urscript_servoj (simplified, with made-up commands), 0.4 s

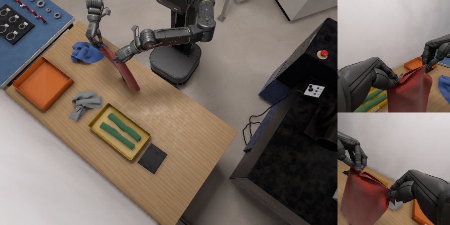R joints 111 37 -92 86 -99 49 -121, 651 -78 1145, 20 44 -87, 97 6 25, 0, tips 14 36 105, 18 45 106, 2 42 105, -11 38 103, -23 40 92. L joints 115 32 -99 75 108 -39 36, 658 42 1159, 10 -55 -83, -94 23 -26, 0, tips 5 -40 102, 18 -37 104, 4 -52 104, -10 -48 102, -23 -42 92. Torso joints 649. Base. Camera 998 574 2095, -24 -16 -96, -55 84 0
right: servoj([1.9449, 0.6444, -1.6134, 1.4933, -1.7206, 0.8616, -2.1097])
right: rq_move(255)
right: set_thumb([0.014, 0.036, 0.105])
right: set_index([0.018, 0.045, 0.106])
right: set_middle([0.002, 0.042, 0.105])
right: set_ring([-0.011, 0.038, 0.103])
right: set_little([-0.023, 0.040, 0.092])
left: servoj([2.0020, 0.5543, -1.7358, 1.3120, 1.8833, -0.6811, 0.6339])
left: rq_move(255)
left: set_thumb([0.005, -0.040, 0.102])
left: set_index([0.018, -0.037, 0.104])
left: set_middle([0.004, -0.052, 0.104])
left: set_ring([-0.010, -0.048, 0.102])
left: set_little([-0.023, -0.042, 0.092])
set_torso([0.649])
set_base([0.000, 0.000, 0.0000])

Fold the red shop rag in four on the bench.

right: servoj([1.9764, 0.6077, -1.5920, 1.4209, -1.6291, 0.9108, -2.2631])
right: set_thumb([0.019, 0.075, 0.080])
right: set_index([0.016, 0.020, 0.094])
right: set_middle([0.004, 0.031, 0.099])
left: servoj([1.9811, 0.5675, -1.6913, 1.2838, 1.9391, -0.7167, 0.5563])
left: set_thumb([0.018, -0.072, 0.081])
left: set_index([0.015, -0.019, 0.093])
left: set_middle([0.004, -0.042, 0.100])
left: set_ring([-0.010, -0.044, 0.100])
left: set_little([-0.023, -0.043, 0.092])
set_base([0.000, 0.000, 0.0002])
